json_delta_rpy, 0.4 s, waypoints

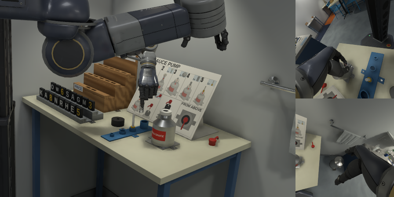R 491 63 436, 0 0 -100, 100 0 0, 96, tips 15 -12 123, 21 106 124, 4 106 125, -13 107 122, -28 104 102. L 383 348 152, 0 0 -100, 17 99 0, 4, tips 15 -34 124, 15 -62 125, 7 -44 65, -10 -41 57, -21 -40 52. Base. Camera 68 -1006 589, 23 93 -29, 97 -21 8

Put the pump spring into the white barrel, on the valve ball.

{"right": {"position": {"x": -0.5, "y": 0.1, "z": 0.2}, "rotation": {"roll": 0.1, "pitch": -0.1, "yaw": 0.0}}, "left": {"position": {"x": 66.9, "y": -39.2, "z": 43.5}, "rotation": {"roll": -0.1, "pitch": 0.1, "yaw": 0.1}, "grip": 0.00, "thumb": {"thumb_x": 1.7, "thumb_y": -15.7, "thumb_z": -5.5}, "index": {"index_x": 2.8, "index_y": 17.0, "index_z": -6.0}, "middle": {"middle_x": 0.0, "middle_y": -0.9, "middle_z": -2.0}, "ring": {"ring_x": 0.1, "ring_y": -1.8, "ring_z": -1.2}, "little": {"little_x": 0.0, "little_y": -1.0, "little_z": -0.9}}, "base": {"forward": 0.0, "left": -0.4, "turn_left": 0.0}}
